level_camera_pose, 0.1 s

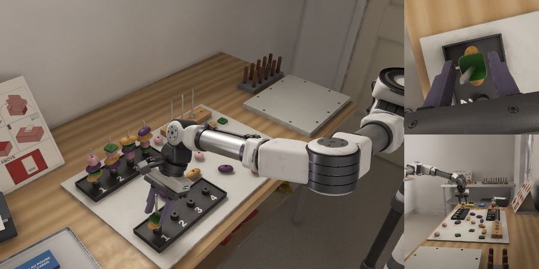R -82 733 667, -28 90 -33, -76 0 65, 42. Base. Camera 1643, 3 58 81, 100 -5 0
R479683417472590467424500565042 B500500500

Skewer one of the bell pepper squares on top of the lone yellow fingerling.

R479683417472590467424500565046
